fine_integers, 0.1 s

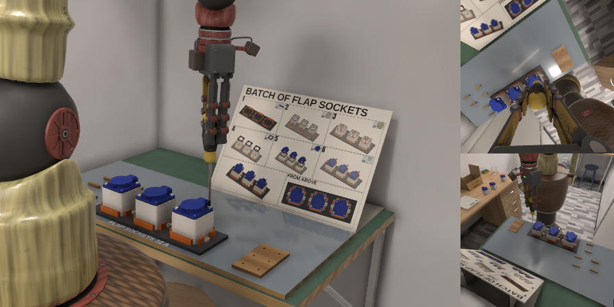R 553 121 251, 0 0 -100, -50 -87 0, 31. Camera -309 -507 559, 79 53 -31, 57 -82 5
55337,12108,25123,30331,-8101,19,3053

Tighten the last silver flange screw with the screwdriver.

55337,12184,24870,27702,-14732,7,2159
